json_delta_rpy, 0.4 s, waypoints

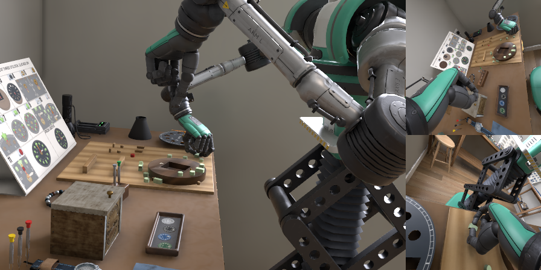R 329 -286 788, 1 1 -100, -90 44 0, 1, tips 18 34 106, 20 57 108, 7 45 63, -10 42 56, -22 41 51. L 402 234 1062, 0 0 -100, -57 82 0, 0, tips 14 -41 123, 18 -52 126, 6 -44 68, -10 -42 60, -21 -40 54. Base. Camera 386 1011 1206, -5 -97 -26, -99 3 10

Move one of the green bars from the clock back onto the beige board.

{"right": {"position": {"x": 0.2, "y": -0.2, "z": 1.5}, "grip": 0.05, "thumb": {"thumb_x": 0.0, "thumb_y": -3.2, "thumb_z": 0.9}, "index": {"index_x": -0.2, "index_y": 2.3, "index_z": 0.2}, "middle": {"middle_x": 0.0, "middle_y": 0.0, "middle_z": -0.1}, "ring": {"ring_x": 0.0, "ring_y": -1.0, "ring_z": 0.0}, "little": {"little_x": 0.0, "little_y": -1.0, "little_z": 0.0}}, "left": {"position": {"x": 0.2, "y": -0.2, "z": 0.0}, "thumb": {"thumb_x": 1.0, "thumb_y": -2.8, "thumb_z": -0.9}, "index": {"index_x": 0.7, "index_y": 2.5, "index_z": -0.3}, "middle": {"middle_x": 0.0, "middle_y": 0.0, "middle_z": -0.8}, "ring": {"ring_x": -0.1, "ring_y": 0.1, "ring_z": 0.0}, "little": {"little_x": 0.1, "little_y": 0.2, "little_z": -0.4}}, "base": {"forward": 0.0, "left": -0.1, "turn_left": 0.0}}
